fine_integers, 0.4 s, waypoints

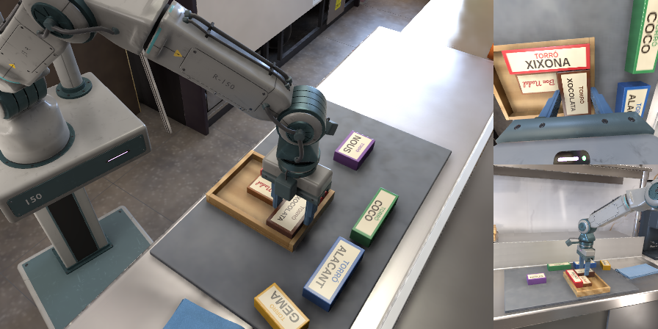R 583 291 50, 0 1 -100, 97 25 1, 56. Camera 911 -83 680, -54 44 -72, 64 77 -1
58336,29093,5012,-19204,-24840,-159,5610

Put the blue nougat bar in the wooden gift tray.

58274,29053,5085,-19151,-24774,-156,6610
